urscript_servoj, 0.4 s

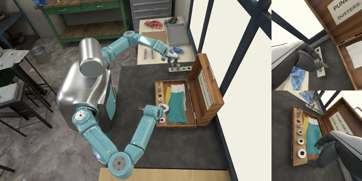R joints 101 50 -88 118 -102 57 -158, 492 -114 133, -1 0 -100, 64 77 0, 51, tips 15 14 125, 21 79 126, 4 80 126. L joints 98 59 -81 104 56 -80 66, 593 330 152, 1 0 -100, -94 -33 -1, 4, tips 15 -37 124, 21 -58 126, 4 -54 125. Torso joints 224. Base. Camera 460 -613 1005, -13 63 -77, 99 5 -12
servoj([1.7675, 0.8664, -1.5400, 2.0607, -1.7854, 0.9902, -2.7552]) # right
rq_move(121) # right
set_thumb([0.015, 0.014, 0.125]) # right
set_index([0.021, 0.079, 0.126]) # right
set_middle([0.004, 0.080, 0.126]) # right
servoj([1.7072, 1.0286, -1.4055, 1.8178, 0.9723, -1.3969, 1.1468]) # left
rq_move(246) # left
set_thumb([0.015, -0.037, 0.124]) # left
set_index([0.021, -0.058, 0.126]) # left
set_middle([0.004, -0.054, 0.125]) # left
set_torso([0.224])
set_base([0.000, 0.000, 0.0000])

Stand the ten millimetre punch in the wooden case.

servoj([1.7677, 0.8664, -1.5403, 2.0612, -1.7864, 0.9905, -2.7546]) # right
rq_move(119) # right
servoj([1.6569, 1.1153, -1.3931, 2.0964, 0.9734, -1.3833, 1.1637]) # left
rq_move(255) # left
set_thumb([0.016, -0.051, 0.119]) # left
set_index([0.020, -0.047, 0.121]) # left
set_middle([0.005, -0.050, 0.124]) # left
